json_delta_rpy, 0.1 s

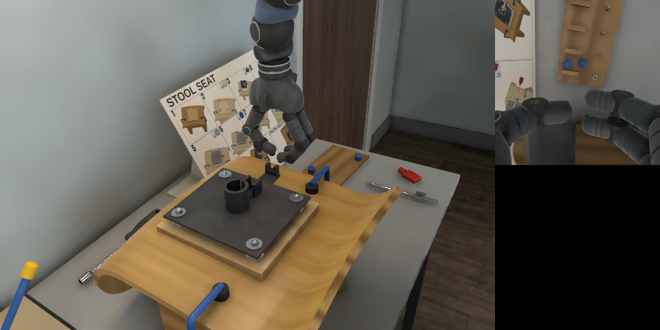R 347 -824 157, -1 1 -100, -64 77 1, 12, tips 0 -18 159, 15 16 160, -15 16 160. Base. Camera 601 -107 625, -21 -81 -54, -95 29 -7

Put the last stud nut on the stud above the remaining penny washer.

{"arm": {"position": {"x": -7.3, "y": 4.6, "z": -18.8}, "rotation": {"roll": 0.0, "pitch": 0.0, "yaw": 6.2}, "grip": 0.07}}
